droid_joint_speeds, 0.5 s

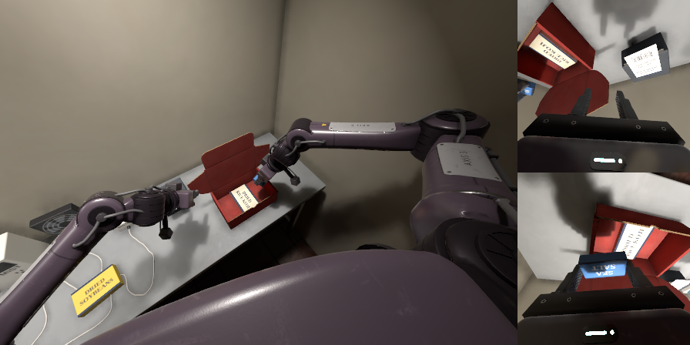R joints 78 53 -99 106 -51 -19 102, 513 -170 150, 33 20 -92, -54 84 -2, 79. L joints 24 47 -39 122 -55 -51 92, 490 116 200, 58 -23 -78, 37 93 0, 46. Torso joints 878. Base. Camera 126 -23 739, 56 -18 -81, -30 -95 0

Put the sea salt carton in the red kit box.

[-0.09, -0.44, 0.04, 0.11, -0.25, -0.50, 0.99, 0.30, 0.01, 0.00, 0.00, 0.00, -0.02, 0.00, 0.01, 0.58, -0.002, 0.000, 0.000, 0.000]
